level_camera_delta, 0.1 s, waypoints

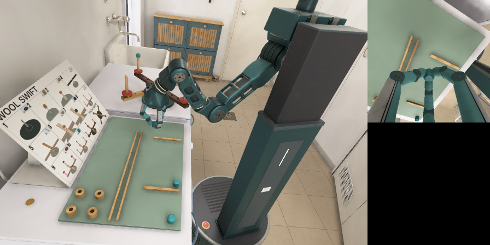R -56 513 689, 0 100 0, 100 0 -9, 17, tips 0 -16 151, 14 8 152, -15 9 151. Base. Camera 621, 7 58 81, 99 -12 0

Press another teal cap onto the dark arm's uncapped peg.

R481475577500518500512t500531479i461478465m537478467 B501500500
